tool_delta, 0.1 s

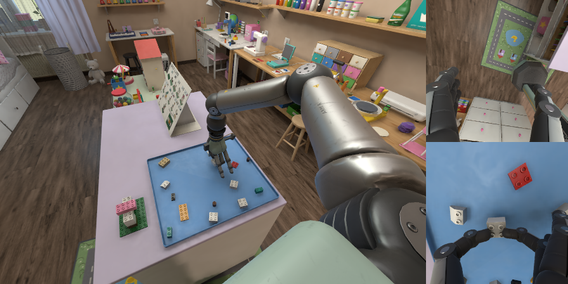R 13 629 536, -1 100 1, 54 1 -84, 17, tips 0 -19 129, 23 95 136, 0 16 131, -23 92 138. L -666 344 -61, 0 100 0, 85 0 52, 126, tips 0 76 145, 23 -74 147, 0 -74 147, -23 -74 147. Base. Head -32 43. Camera 675, 0 69 72, 100 0 0

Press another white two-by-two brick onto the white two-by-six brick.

R469499474500500489485t500506497i500493505m500490495r500498501 L500500500500500500500 B500500500
